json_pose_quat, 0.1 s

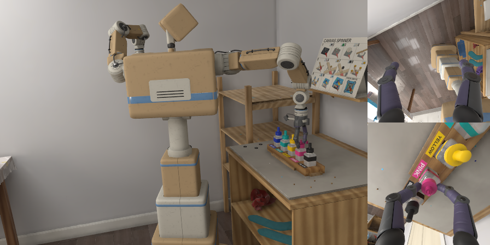R 2 -605 126, 0 0 -100, 79 -61 0, 31, tips 0 -23 146, 0 24 147. L 454 280 450, 0 0 -100, 0 -100 0, 126, tips 0 75 146, 0 -74 147. Base. Camera -1634 -292 679, 96 15 -24, 14 -99 -8
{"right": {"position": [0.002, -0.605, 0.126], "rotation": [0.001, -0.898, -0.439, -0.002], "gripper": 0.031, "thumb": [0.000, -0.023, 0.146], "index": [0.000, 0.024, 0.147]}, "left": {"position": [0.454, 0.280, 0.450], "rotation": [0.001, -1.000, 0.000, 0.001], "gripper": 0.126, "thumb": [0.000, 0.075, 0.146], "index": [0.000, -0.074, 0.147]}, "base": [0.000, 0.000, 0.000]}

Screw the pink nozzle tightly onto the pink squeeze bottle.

{"right": {"rotation": [0.001, -0.899, -0.438, -0.002], "gripper": 0.015, "thumb": [0.000, -0.016, 0.143], "index": [0.000, 0.012, 0.143]}}
